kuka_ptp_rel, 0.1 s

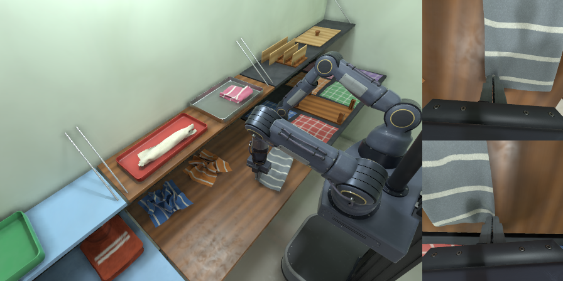R joints -5 70 -11 80 -20 31 -78, 535 -163 26, 0 0 -100, 99 12 0, 2. L joints 5 66 8 97 -62 31 -26, 464 140 28, 0 0 -100, -99 -15 0, 2. Torso joints 590. Base. Camera 44 778 1013, 56 -47 -69, -71 -70 -10

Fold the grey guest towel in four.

R: PTP_REL {A1 -0.43, A2 -1.10, A3 -0.19, A4 1.42, A5 0.07, A6 -0.25, A7 0.38}
R: GRIP(0.0)
L: PTP_REL {A1 0.00, A2 -0.97, A3 0.28, A4 0.81, A5 0.16, A6 0.30, A7 -0.39}
L: GRIP(1.5)
